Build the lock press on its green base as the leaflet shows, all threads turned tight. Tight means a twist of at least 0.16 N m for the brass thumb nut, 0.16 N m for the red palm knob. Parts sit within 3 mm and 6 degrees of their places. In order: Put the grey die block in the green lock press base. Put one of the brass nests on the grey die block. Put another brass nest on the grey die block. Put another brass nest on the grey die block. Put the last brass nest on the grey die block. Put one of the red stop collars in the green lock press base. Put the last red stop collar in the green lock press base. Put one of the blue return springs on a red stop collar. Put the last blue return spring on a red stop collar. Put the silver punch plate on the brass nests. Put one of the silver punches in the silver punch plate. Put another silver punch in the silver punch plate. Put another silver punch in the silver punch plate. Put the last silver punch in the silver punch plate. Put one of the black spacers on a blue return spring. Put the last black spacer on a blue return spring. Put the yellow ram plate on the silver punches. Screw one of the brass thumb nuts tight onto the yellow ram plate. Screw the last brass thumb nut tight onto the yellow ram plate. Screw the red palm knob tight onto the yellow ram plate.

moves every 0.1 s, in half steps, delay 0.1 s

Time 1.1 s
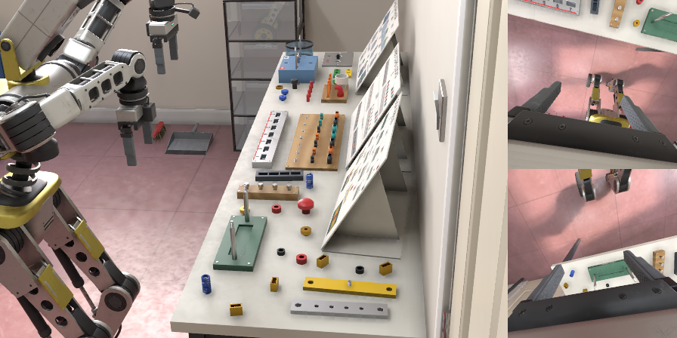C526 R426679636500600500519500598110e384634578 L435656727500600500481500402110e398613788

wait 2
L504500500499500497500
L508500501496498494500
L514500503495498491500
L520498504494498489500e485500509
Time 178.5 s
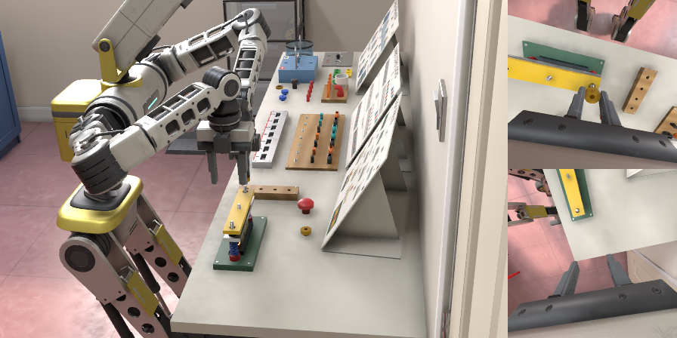C526 R479676590500600500599500484051e423645552 L484712660500600500517500599026e494632728

L500514500
L500512500
L500512500
L500514500
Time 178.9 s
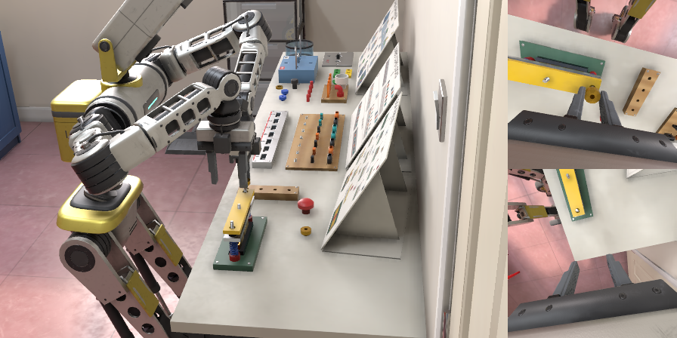C526 R479676590500600500599500484051e423645552 L484714660500600500517500599026e494634727

L500512500
L500508500
L500504500
hold
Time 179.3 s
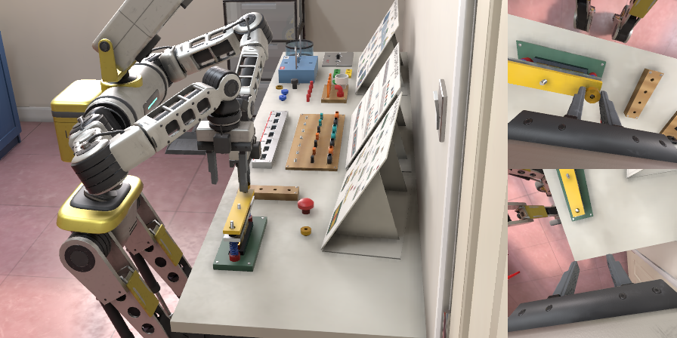C526 R479676590500600500599500484051e423645552 L484717660500600500517500599026e495635726

hold
L500502500500548500500
L500502500500596500500
L500502500500612500500
L500502500500614500500
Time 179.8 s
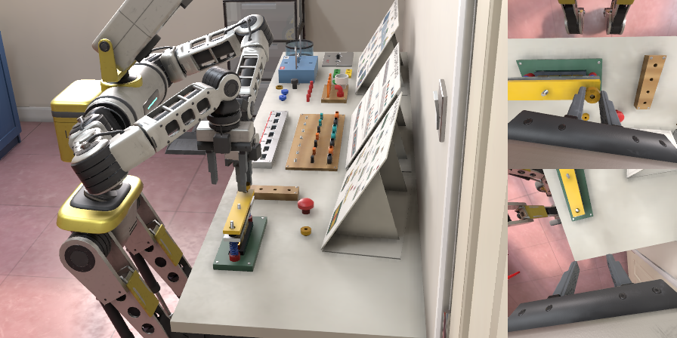C526 R479676590500600500599500484051e423645552 L484717660500600500549500587025e495637727

L500502500500616500500e505516504
L500502500500616500500
L500502500500614500500
L500502500500614500500
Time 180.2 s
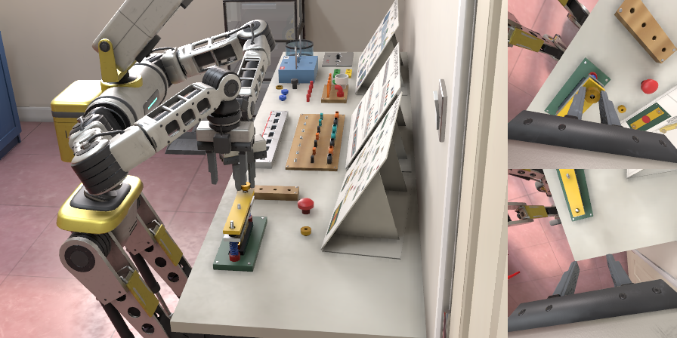C526 R479676590500600500599500484051e423645552 L484717660500600500598500519025e497641728

L500502500500614500500
L500502500501616498500e503510499
L500502500501616498500
L500500500500614500500
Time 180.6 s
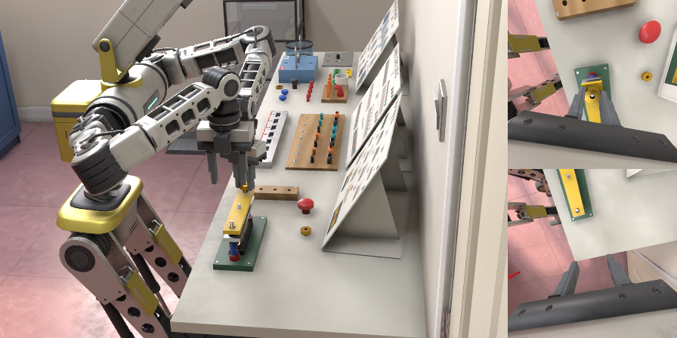C526 R479676590500600500599500484051e423645552 L484717660500600500585500447025e498645729

L500500500500614500500
L500500500500616500500
L500500500500616500500e502508501
L500500500500614500500
